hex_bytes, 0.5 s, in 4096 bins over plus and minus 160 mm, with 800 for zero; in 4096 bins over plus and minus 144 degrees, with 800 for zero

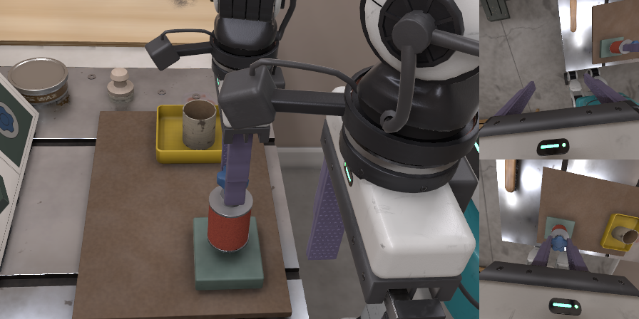R 27 522 526, 0 100 0, -11 0 99, 36. L 100 381 245, 0 100 0, -9 0 100, 128. Base. Camera 685, 5 68 73, 100 -7 0

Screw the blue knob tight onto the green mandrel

800800800801801B8CFFF800800800800800800000800800800
